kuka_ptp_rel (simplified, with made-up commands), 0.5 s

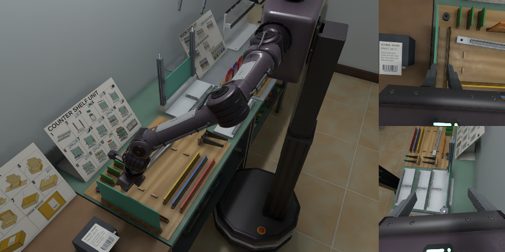R joints 118 44 -129 61 -73 65 15, 575 -287 470, -6 64 -77, 100 10 0, 110. L joints 75 88 -109 75 -36 14 77, 420 617 188, 34 -5 -94, -11 -99 1, 22. Torso joints 889. Base. Camera -66 1142 1137, 30 -66 -69, -91 -41 0

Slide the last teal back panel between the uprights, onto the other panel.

L: PTP_REL {A1 -1.80, A2 -0.34, A3 -0.88, A4 -3.01, A5 2.41, A6 2.23, A7 -0.63}
